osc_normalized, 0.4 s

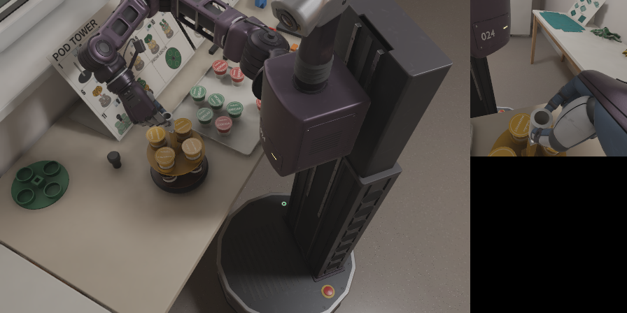R 312 -162 237, -50 -1 -87, -2 100 -1, 12, tips 13 22 104, 13 55 105, 6 37 53, -8 34 48, -18 34 44. Base. Camera 381 470 999, -20 -52 -83, -93 36 0

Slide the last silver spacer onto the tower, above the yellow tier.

[-0.020, -0.014, -0.022, 0.000, 0.000, 0.000, 1.00, 0.000, 0.000, 0.000, 0.000, 0.000, 0.000, 0.000, 0.000, 0.000, 0.000, 0.000, 0.000, 0.000, 0.000, 0.000, 0.000, 0.000, 0.000]
